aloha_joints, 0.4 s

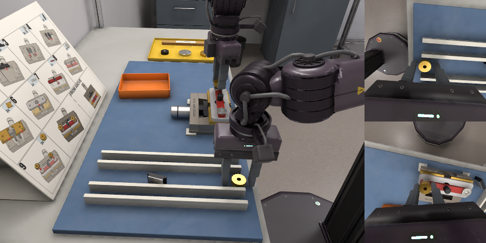R joints 12 0 -21 77 -71 -85 -106, 420 -43 93, 0 0 -100, -30 95 0, 27. L joints -8 7 3 87 -33 -77 -59, 392 244 29, 0 0 -100, 100 0 0, 42. Torso joints 945. Base. Camera 490 641 450, 3 -81 -59, -100 -5 2
[-0.140, 0.121, 0.049, 1.521, -0.583, -1.342, -1.031, 0.38, 0.213, 0.002, -0.374, 1.350, -1.237, -1.487, -1.844, 0.24, 0.945, 0.000, 0.000, 0.000]

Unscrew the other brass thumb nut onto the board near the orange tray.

[-0.140, 0.123, 0.046, 1.518, -0.580, -1.338, -1.030, 0.38, 0.245, 0.017, -0.401, 1.325, -1.318, -1.457, -2.562, 0.00, 0.946, 0.000, 0.000, 0.000]
